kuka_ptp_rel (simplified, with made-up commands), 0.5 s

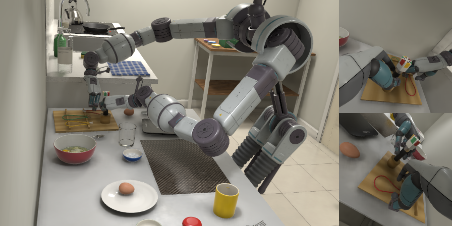R joints 98 44 -100 65 130 -58 -97, 795 -289 38, 11 1 -99, -12 99 0, 28, tips 24 25 133, 25 92 135, 9 54 93. L joints 64 23 -71 101 -3 -51 126, 731 -178 94, 29 -77 -57, -94 -35 0, 8, tips 22 -38 153, 24 -76 155, 9 -56 78. Torso joints 482. Base. Camera 853 1610 808, -23 -90 -37, -97 20 11

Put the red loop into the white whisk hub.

R: PTP_REL {A1 -1.57, A2 -1.36, A3 0.59, A4 -2.28, A5 -0.24, A6 -0.18, A7 -0.88}
R: GRIP(28.5)
L: GRIP(0.0)
